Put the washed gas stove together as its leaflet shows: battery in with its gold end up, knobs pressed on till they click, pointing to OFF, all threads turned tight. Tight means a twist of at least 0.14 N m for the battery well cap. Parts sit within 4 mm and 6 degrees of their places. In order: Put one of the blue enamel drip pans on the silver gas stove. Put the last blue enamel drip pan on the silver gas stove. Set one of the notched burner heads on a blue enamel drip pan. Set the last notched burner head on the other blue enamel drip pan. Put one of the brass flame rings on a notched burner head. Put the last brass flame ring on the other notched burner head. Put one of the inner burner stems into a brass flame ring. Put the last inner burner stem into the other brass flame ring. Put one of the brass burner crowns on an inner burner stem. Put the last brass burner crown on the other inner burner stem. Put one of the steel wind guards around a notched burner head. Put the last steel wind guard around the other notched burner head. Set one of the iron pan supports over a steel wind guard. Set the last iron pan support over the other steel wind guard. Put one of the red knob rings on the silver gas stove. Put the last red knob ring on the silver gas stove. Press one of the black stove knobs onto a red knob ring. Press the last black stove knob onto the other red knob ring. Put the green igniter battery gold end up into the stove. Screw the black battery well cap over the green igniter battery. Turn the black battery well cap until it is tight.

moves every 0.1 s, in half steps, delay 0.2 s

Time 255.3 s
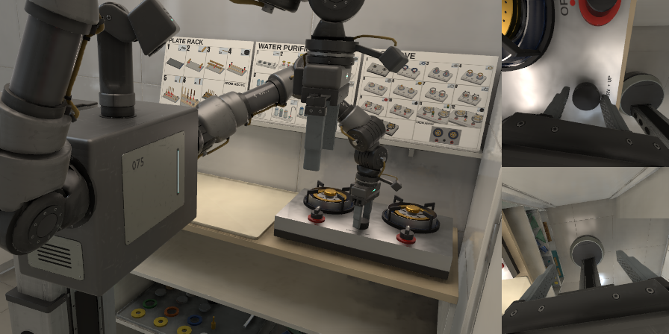C518 R529545395500600500467500406110e456476378 L593638543500600500446500416058e542530553

L500500500500382500500
L500498500500382500500
L500500500500384500500
L500500500500382500500
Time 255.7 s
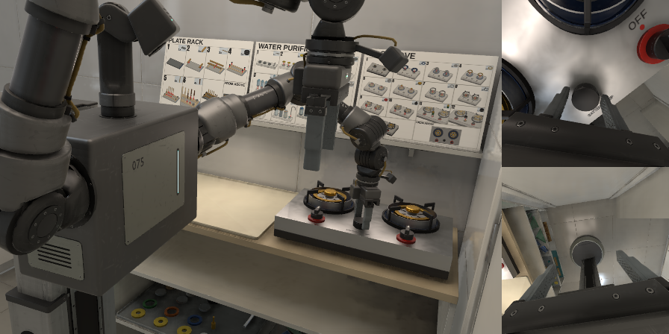C518 R529545395500600500467500406110e456476378 L593638544500600500521500402058e541535557

L500500500500382500500
L499500498500382500500
L499500498500384500500
L500500500500392500500
